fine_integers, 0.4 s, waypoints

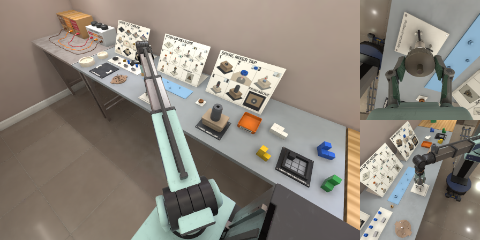R 697 -469 130, 0 1 -100, 44 -90 -1, 57. Camera 1 108 742, 39 -53 -75, -80 -60 0
69748,-46939,13020,-30546,-7107,-2,5731

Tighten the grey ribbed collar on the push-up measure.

69733,-46958,13020,-29425,-10749,43,4708
